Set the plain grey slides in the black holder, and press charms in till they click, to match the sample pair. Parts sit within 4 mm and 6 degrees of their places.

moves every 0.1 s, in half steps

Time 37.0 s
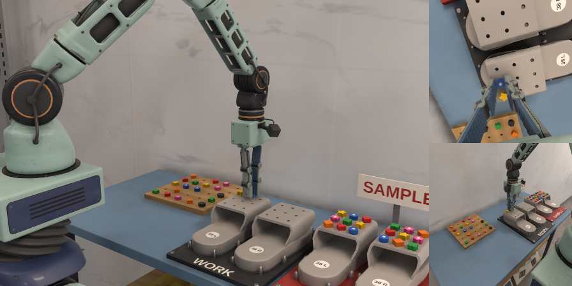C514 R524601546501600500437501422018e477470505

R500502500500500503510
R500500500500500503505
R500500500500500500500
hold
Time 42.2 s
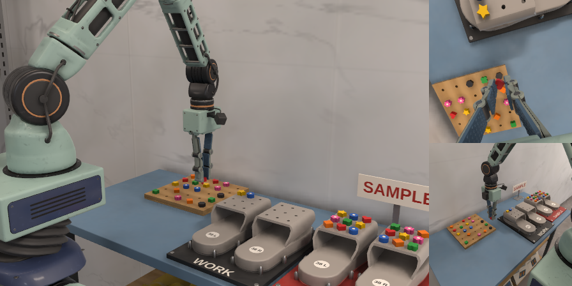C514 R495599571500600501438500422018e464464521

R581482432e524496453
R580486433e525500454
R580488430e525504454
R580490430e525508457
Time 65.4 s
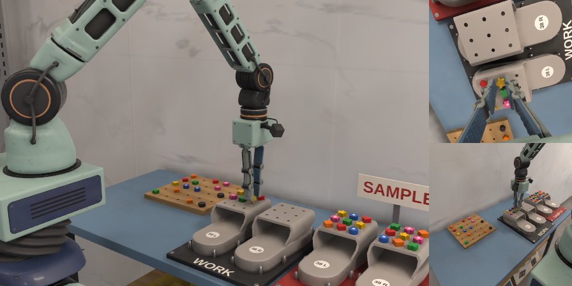C514 R524599535500600500437500422019e475466498

R500520500
R500518500
R498514501
R498514501
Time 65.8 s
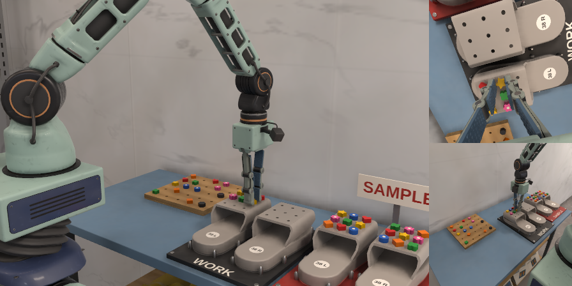C514 R524601535501600500437500422019e476467499

hold
hold
R498506501
R498502501501500502510
R498500501501500502504
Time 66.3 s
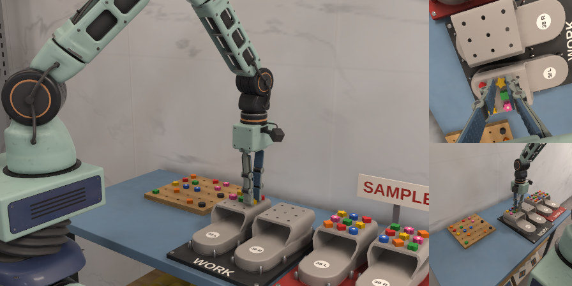C514 R524601535500600500437500422026e476467499

R500496500500500500500
R500482503
R495470507500500500508
R479466525
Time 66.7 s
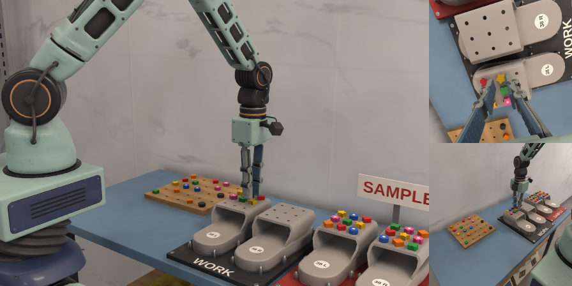C514 R523597536500600500437500422028e474465499

R458474547
R443492566e477488532
R435510576e484496541
R432522578500498500500e488504548
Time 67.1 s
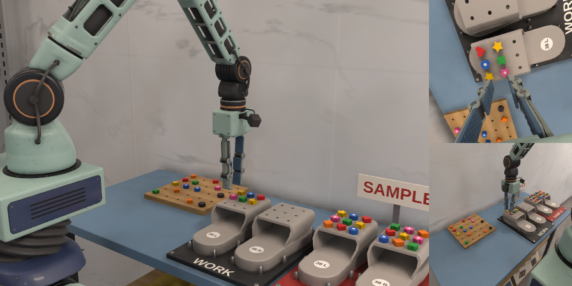C514 R512595549500600500437500422032e469462505

R432528578e490508554
R433532577500500500500e491514556
R435534576
R437538574
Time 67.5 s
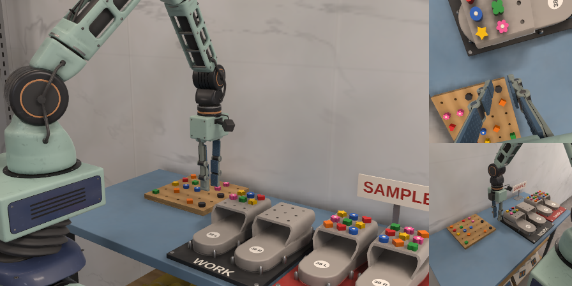C514 R496603567500600500438500422032e467465518

R437538574
R442538565
R455534552
R469528538502498499500
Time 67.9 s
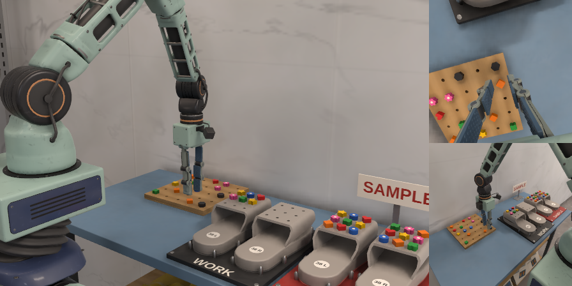C514 R485611580500600500438500422032e464471531

R480520524
hold
R498502501
R500500500
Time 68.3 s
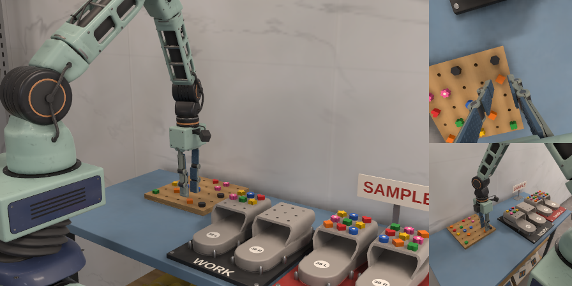C514 R483613582500600500438500421032e463472534

hold
R500502500
R500516500
R500528500
R501528502e513520510
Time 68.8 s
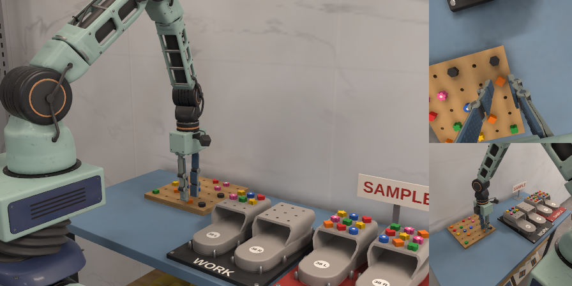C514 R483617582500600500438500421032e464474535

R501520502
R500510500
hold
hold
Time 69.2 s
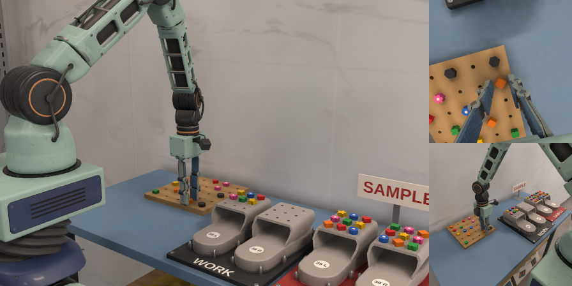C514 R483619583500600500438500421032e465476536

R500500500500500500480
hold
hold
hold
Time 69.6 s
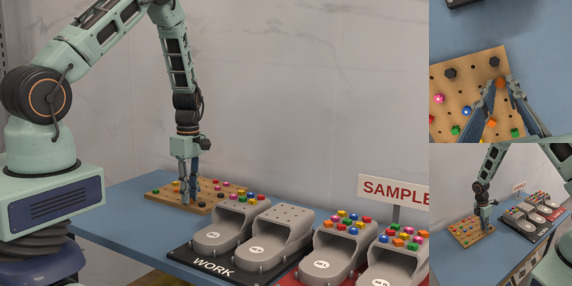C514 R483619583500600500438500421023e465476536

hold
hold
R500498500
R500486500
R502472499
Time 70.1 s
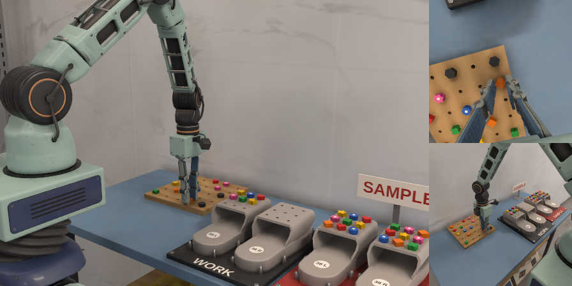C514 R483618583500600500438500421022e465475536

R505456491
R512446477
R523444456
R532446438
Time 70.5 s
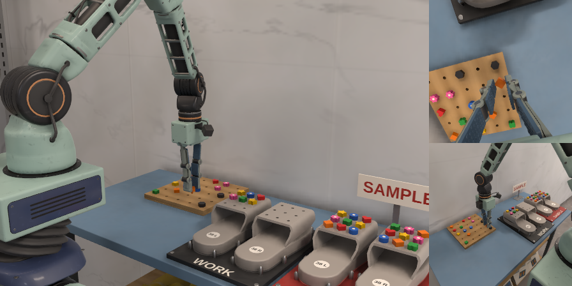C514 R486607578501600501438501421022e463468528

R536456427498502501500
R541464423e507472435
R541472421
R543474419
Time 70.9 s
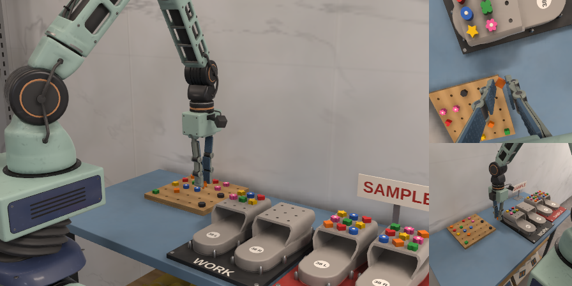C514 R494598561501600500438501422022e463461514

R543478419
R542482418
R538488426
R532494438
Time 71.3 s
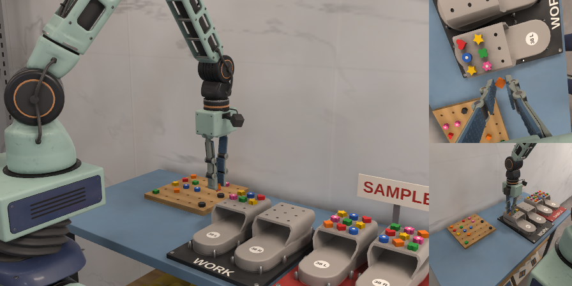C514 R503595544500600500438501422022e463457503

R525498457
R516502472
R507504487
hold
